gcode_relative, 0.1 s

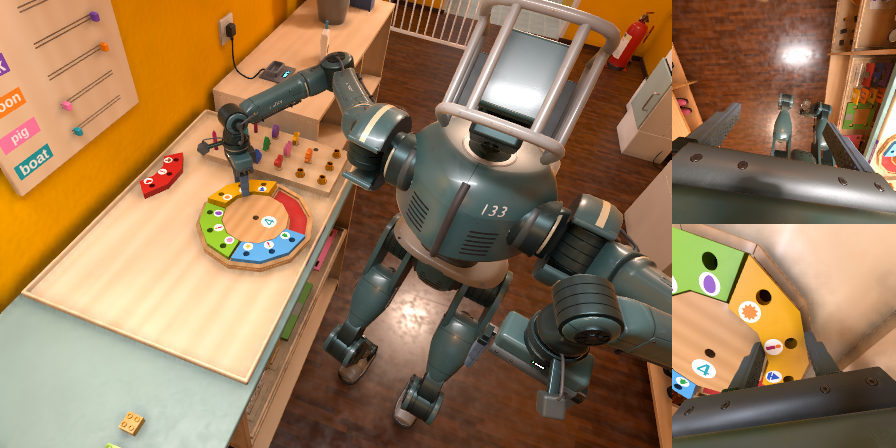R 106 -566 54, 5 9 -99, -49 -86 -11, 53. L 358 201 316, 0 0 -100, 0 -100 0, 110. Base. Camera 733 78 911, -59 -31 -75, -56 82 10

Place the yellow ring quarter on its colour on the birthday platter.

T1 G91 G1 X-0.4 Y-0.2 Z6.4 A0.0 B0.0 C0.0 S43.6
